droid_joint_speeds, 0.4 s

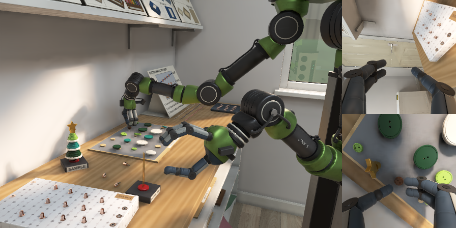R joints 16 39 60 -28 -69 -134, 705 -446 830, 0 -1 -100, -53 85 0, 21, tips 0 -19 129, 12 18 131, -12 20 130. L joints 15 -16 144 0 -85 0, 507 336 1018, 96 26 -13, -13 -3 -99, 53, tips 0 35 145, 12 -35 146, -12 -35 146. Torso joints 566. Base. Camera 512 907 1265, -1 -96 -26, -100 0 4

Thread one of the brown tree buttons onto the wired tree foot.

[0.01, 0.01, -0.13, 0.02, 0.11, 0.02, 0.84, 0.000, 0.000, 0.000, 0.000, 0.000, 0.000, 0.000, 0.000, 0.000, 0.00, 0.00, 0.00, 0.00, 0.00, 0.00, 0.58, 0.000, 0.000, 0.000, 0.000, 0.000, 0.000, 0.000, 0.000, 0.000, 0.000, 0.000, 0.000, 0.000]
